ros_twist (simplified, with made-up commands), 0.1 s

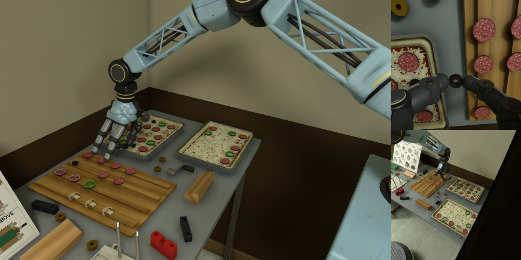R 900 -12 969, 4 2 -100, -8 100 2, 17, tips 0 -22 176, 30 113 167, 0 19 177, -30 112 167. Camera 175 572 1515, 51 -72 -46, -79 -61 8

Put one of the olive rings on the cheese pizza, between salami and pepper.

twist: {linear: {x: -0.072, y: -0.233, z: 0.017}, angular: {x: -0.03, y: -0.06, z: -0.34}}
gripper: {position: 0.003}
thumb: {thumb_x: 0.000, thumb_y: 0.000, thumb_z: 0.000}
index: {index_x: 0.000, index_y: 0.000, index_z: 0.000}
middle: {middle_x: 0.000, middle_y: 0.000, middle_z: 0.000}
ring: {ring_x: 0.000, ring_y: 0.000, ring_z: 0.000}
